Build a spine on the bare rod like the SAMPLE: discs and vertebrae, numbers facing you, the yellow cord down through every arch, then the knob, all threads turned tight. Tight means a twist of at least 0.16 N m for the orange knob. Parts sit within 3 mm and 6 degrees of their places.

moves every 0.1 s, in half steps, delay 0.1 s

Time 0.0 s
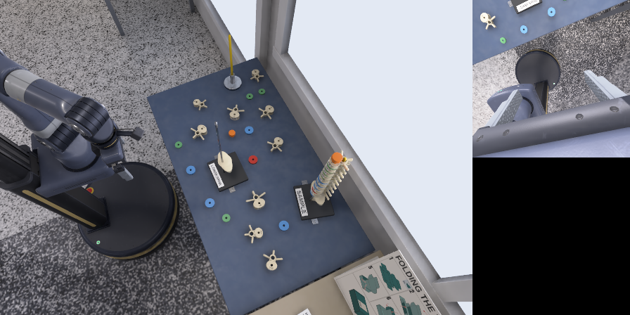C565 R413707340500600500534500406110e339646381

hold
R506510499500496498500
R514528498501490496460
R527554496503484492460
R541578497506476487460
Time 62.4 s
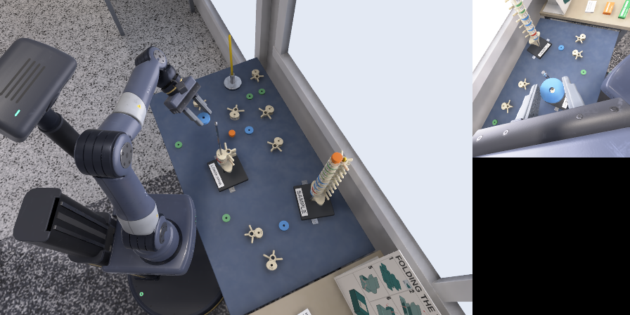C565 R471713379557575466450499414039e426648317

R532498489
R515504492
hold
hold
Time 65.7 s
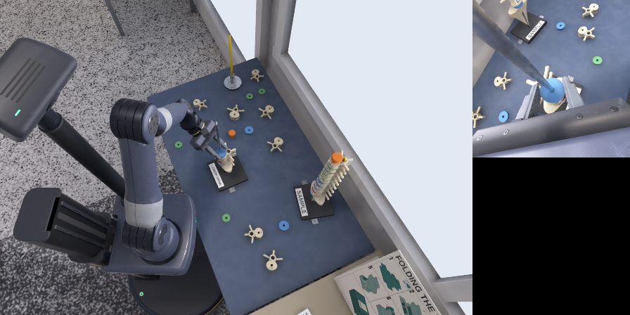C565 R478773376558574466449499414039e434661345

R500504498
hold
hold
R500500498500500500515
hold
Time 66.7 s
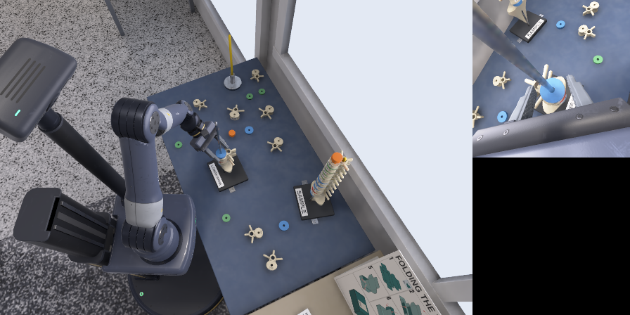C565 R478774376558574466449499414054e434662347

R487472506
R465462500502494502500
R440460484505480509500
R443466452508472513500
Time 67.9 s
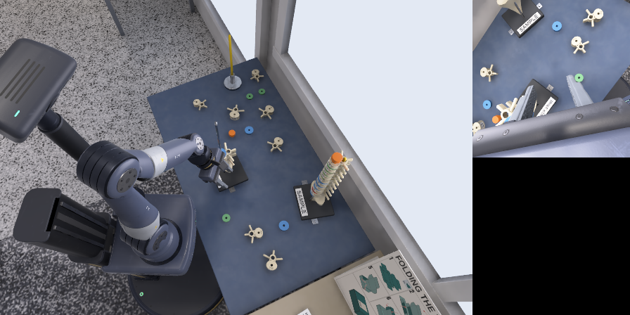C565 R487764346544589488474500404054e431647308

R611504492503510509500
R611504500503512507500
R613504504503514507500
R606504507503512507500
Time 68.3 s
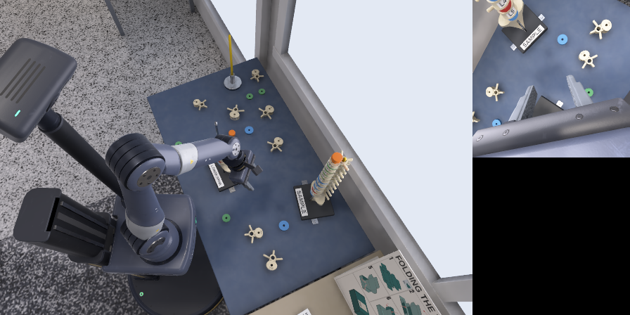C565 R511765345536592487466500406054e443649313

R594504509501510506500
R574504508501508504500
R550502506502506502500
R528500503
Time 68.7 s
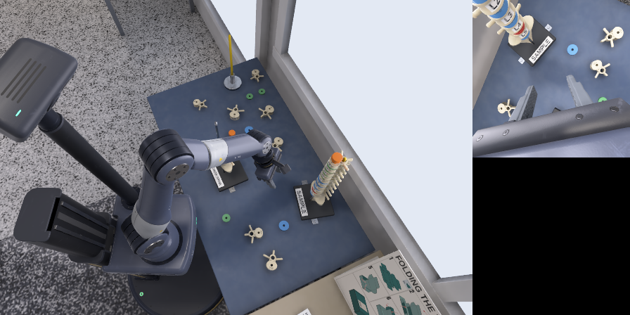C565 R529766347531594486460500408054e457655318

R510500502
hold
hold
hold
hold
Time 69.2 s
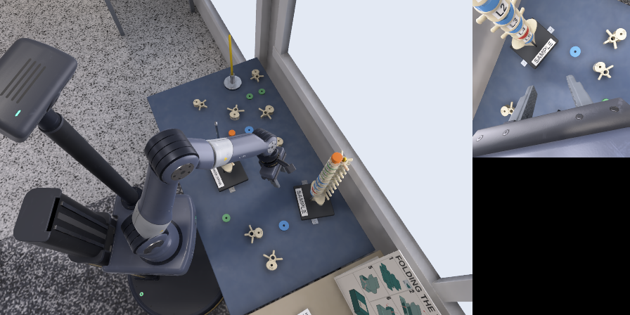C565 R531766348531594486459500409054e459657319

hold
hold
R498498498
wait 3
B499507507
B496518518
B493531530
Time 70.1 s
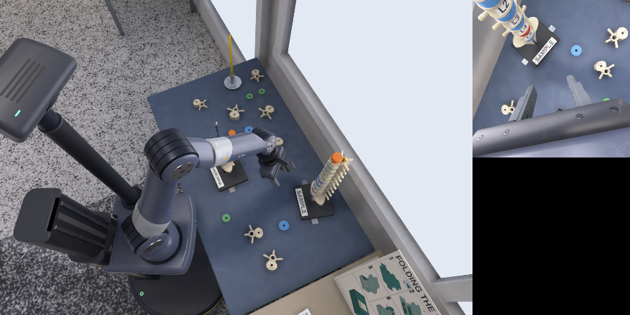C565 R531766351531594487460500408054e459656321

B490541541
B488550550
B486556557
R498498502 B484560560
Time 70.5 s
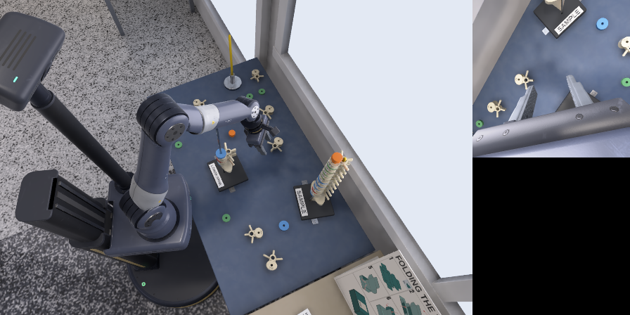C565 R518766386532594491473500404054e452656343

B484562562
B485559560
B486555556
B487549549
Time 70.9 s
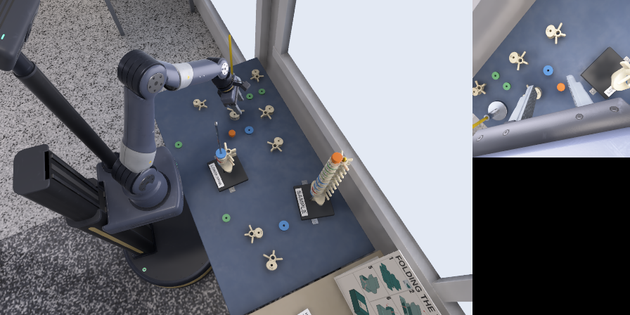C565 R493766430534594496491500400054e436657377

B490539539
B494528528
B497515515
hold
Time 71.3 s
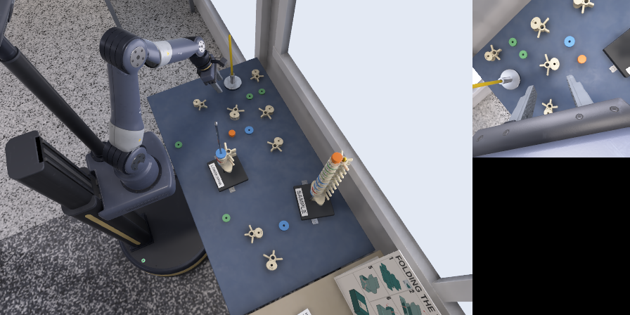C565 R474766454534594500501500400054e422656397

hold
hold
hold
R504520501501504496500
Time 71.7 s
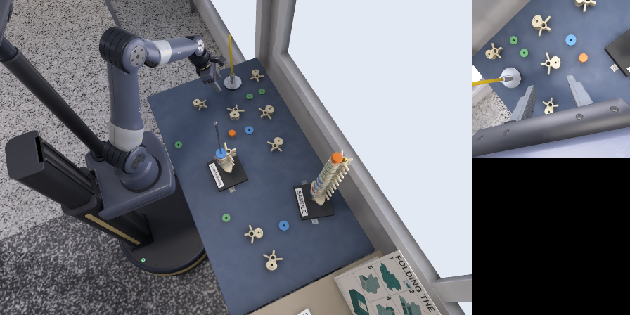C565 R474766454534594500501500400054e421656398

R512544502500506490540
R519572507499510482540
R523594510498514475540
R525604508499516469533
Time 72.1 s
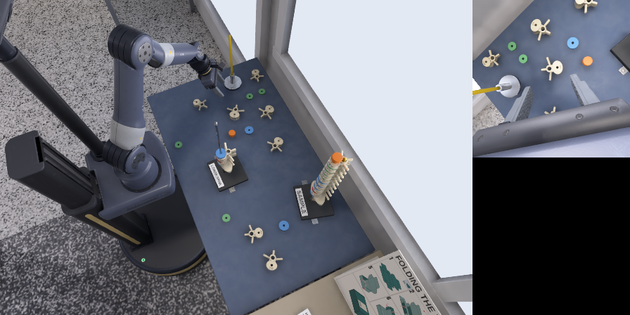C565 R477778455543590497495499400070e424661404

R523604508498516465500
R521594506497512467500
R520580503498510473500
R516558501499506484500
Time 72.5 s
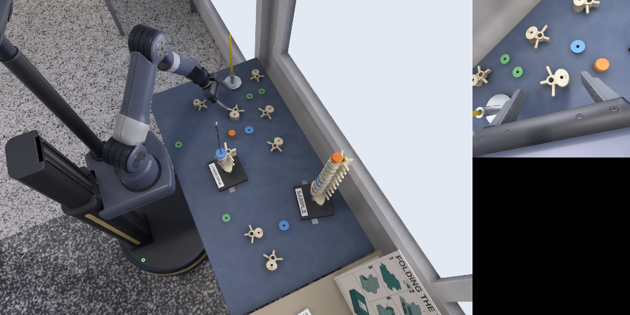C565 R482800457561578490485499401098e428677423

R512538498499502492500
R507518497
R502504498500500498500
hold
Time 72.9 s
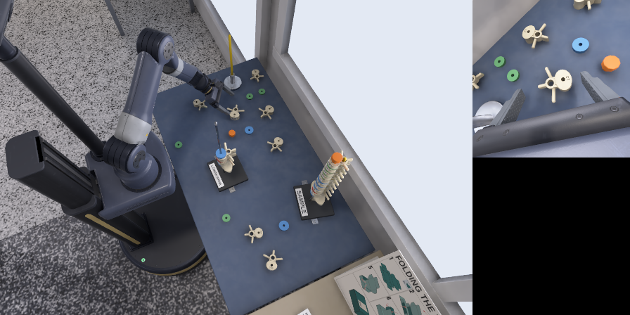C565 R484807457566575488483500402098e431687430

hold
R507512495
R517526493
R524540492
